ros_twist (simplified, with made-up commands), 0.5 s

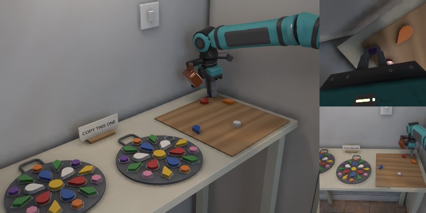R 824 -4 25, -4 -13 -99, -95 32 0, 22. Camera -45 1062 597, 67 -61 -42, -68 -74 -2

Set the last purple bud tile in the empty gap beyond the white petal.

twist: {linear: {x: -0.020, y: 0.051, z: 0.065}, angular: {x: 0.00, y: 0.01, z: 0.04}}
gripper: {position: 0.000}
